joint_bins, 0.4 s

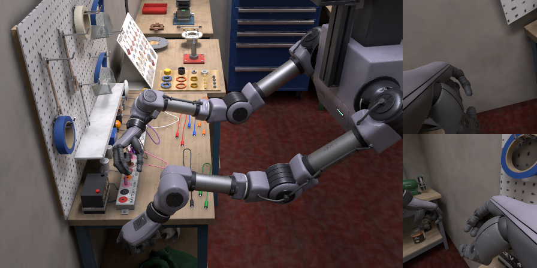R joints 50 -3 58 54 -75 -12, 692 -39 178, -17 69 -70, 87 44 21, 22, tips 15 28 124, 22 65 125, 5 65 125, -11 40 66, -27 38 60. L joints 41 -9 62 -15 -68 12, 700 201 86, -1 0 -100, -99 -12 0, 10, tips 16 -29 108, 22 -64 109, 5 -43 74, -11 -40 66, -27 -38 59. Torso joints 523. Base. Camera 680 998 1000, -16 -81 -56, -98 19 0

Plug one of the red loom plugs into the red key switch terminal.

128 128 128 128 128 128 60 128 128 128 128 128 128 128 128 128 128 128 128 128 128 128 128 128 128 128 128 128 27 128 128 128 128 128 128 128 128 128 128 128 128 128 128 128 128 117 95 127
